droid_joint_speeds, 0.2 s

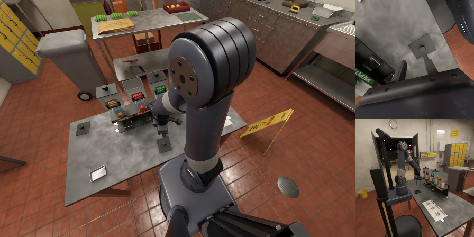R joints -15 17 124 -1 37 -55, 327 69 148, 4 0 -100, -94 33 -4, 46. Torso joints 558. Base. Head -24 56. Camera 5 125 751, 51 -22 -83, -40 -92 0

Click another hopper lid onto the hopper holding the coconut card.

[-0.30, 0.61, 0.17, 0.01, -0.71, -0.48, 0.59, 0.000, 0.000, 0.000, 0.00, 0.00, 0.00]
